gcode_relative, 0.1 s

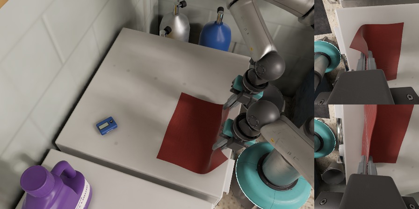R 305 -177 946, 17 -19 -97, 67 -70 25, 2. L 409 -74 943, 18 -19 -96, 68 -68 27, 2. Camera 710 142 1684, -23 -49 -84, -90 44 -1

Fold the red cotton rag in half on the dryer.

T1 G91 G1 X11.6 Y-10.9 Z2.4 A2.2 B1.8 C0.2 S0.6
T2 G91 G1 X10.6 Y-10.8 Z1.8 A2.2 B1.8 C0.0 S0.0
